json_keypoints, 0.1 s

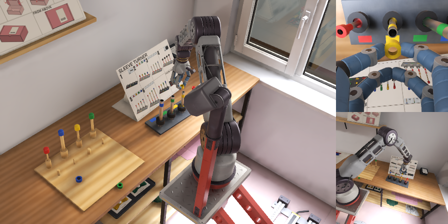R 739 -411 182, 0 0 -100, 8 100 0, 14, tips 18 -14 145, 18 17 146, -18 5 142, -18 -5 142. Base. Camera -217 962 1425, 45 -61 -65, -77 -64 6
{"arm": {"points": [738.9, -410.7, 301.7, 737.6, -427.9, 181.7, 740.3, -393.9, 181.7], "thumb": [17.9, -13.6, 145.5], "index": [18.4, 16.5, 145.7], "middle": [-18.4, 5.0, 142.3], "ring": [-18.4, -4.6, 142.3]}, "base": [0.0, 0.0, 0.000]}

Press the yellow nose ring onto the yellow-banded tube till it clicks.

{"arm": {"points": [733.0, -410.2, 297.7, 732.4, -420.4, 177.7, 733.9, -400.5, 177.7], "thumb": [18.9, 14.4, 130.5], "index": [18.4, -24.6, 120.8], "middle": [-18.4, -23.8, 122.5], "ring": [-18.4, 24.0, 122.5]}, "base": [0.0, -0.1, 0.000]}
